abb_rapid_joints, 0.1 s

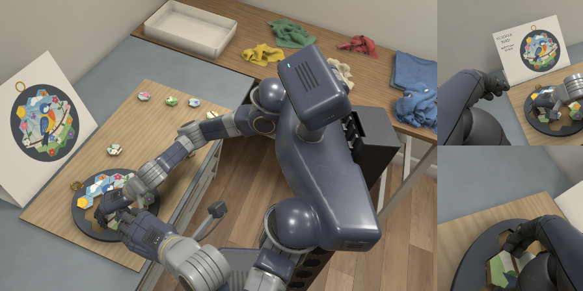R joints 16 49 -70 93 19 -83 52, 518 4 40, 0 2 -100, 99 14 1, 44, tips 14 14 124, 24 73 126, 6 73 126, -10 42 57, -22 41 52. L joints 62 76 -23 108 105 -102 28, 377 217 384, -2 -50 -87, -89 41 -21, 96, tips 15 12 123, 21 -106 124, 4 -106 125, -13 -107 122, -28 -104 102. Torso joints 529. Base. Camera 345 646 1122, -11 -67 -73, -99 2 13
T_ROB_R: MoveAbsJ [16.3,49.2,-70.4,92.9,18.6,-83.0,52.5], vmax, fine, tool0;
T_ROB_R: g_MoveTo 44.2;
T_ROB_R: Set_thumb [13.8,13.8,124.5];
T_ROB_R: Set_index [23.8,73.0,125.6];
T_ROB_R: Set_middle [6.1,73.2,125.6];
T_ROB_R: Set_ring [-10.3,42.0,57.2];
T_ROB_R: Set_little [-21.7,41.4,52.1];
T_ROB_L: MoveAbsJ [62.2,75.7,-23.3,107.6,105.1,-101.9,28.5], vmax, fine, tool0;
T_ROB_L: g_MoveTo 96.0;
T_ROB_L: Set_thumb [15.1,12.0,123.1];
T_ROB_L: Set_index [21.1,-105.7,124.2];
T_ROB_L: Set_middle [4.0,-106.2,125.3];
T_ROB_L: Set_ring [-12.5,-106.9,121.5];
T_ROB_L: Set_little [-28.1,-104.4,102.2];
Set_torso [529.0];
Set_base [0.0,0.0,0.0];

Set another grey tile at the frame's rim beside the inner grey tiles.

T_ROB_R: MoveAbsJ [16.3,48.8,-70.6,92.7,18.3,-82.7,52.6], vmax, fine, tool0;
T_ROB_R: g_MoveTo 29.2;
T_ROB_R: Set_thumb [14.8,20.8,123.5];
T_ROB_R: Set_index [23.0,69.1,124.5];
T_ROB_R: Set_middle [6.0,69.3,124.2];
T_ROB_R: Set_ring [-10.5,42.1,56.9];
T_ROB_R: Set_little [-21.1,40.6,52.7];
Set_base [-0.1,0.0,0.0];
